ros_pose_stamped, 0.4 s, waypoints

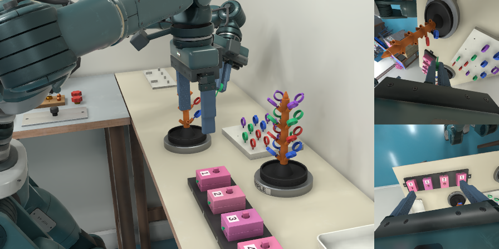R 315 -362 227, 0 0 -100, 0 100 0, 110. L 499 -9 151, -41 -55 -73, 88 -3 -47, 7. Base. Camera 73 -1092 515, 27 89 -37, 95 -31 -5
right_pose: {position: {x: 0.3152, y: -0.3622, z: 0.2266}, orientation: {x: 0.000, y: 1.000, z: 0.000, w: 0.000}}
right_gripper: {position: 0.1100}
left_pose: {position: {x: 0.4995, y: -0.0090, z: 0.1507}, orientation: {x: 0.619, y: 0.694, z: -0.366, w: 0.033}}
left_gripper: {position: 0.0067}
base: {forward: 0.0000, left: 0.0000, turn_left: 0.000}

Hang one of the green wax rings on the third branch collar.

right_pose: {position: {x: 0.3151, y: -0.3623, z: 0.2266}, orientation: {x: -0.001, y: 1.000, z: 0.000, w: 0.000}}
left_pose: {position: {x: 0.4754, y: 0.0031, z: 0.1747}, orientation: {x: 0.582, y: 0.683, z: -0.434, w: -0.077}}
left_gripper: {position: 0.0000}
base: {forward: -0.0001, left: 0.0000, turn_left: 0.000}
